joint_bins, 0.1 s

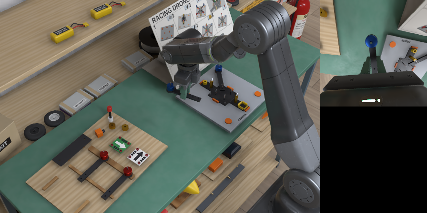R joints 2 42 81 0 57 -20, 584 -84 970, 0 0 -100, 31 -95 0, 17. Torso joints 497. Base. Camera -73 733 2004, 47 -50 -73, -72 -70 1

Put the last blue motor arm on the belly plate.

138 131 122 130 131 96 0 128 128 128 128
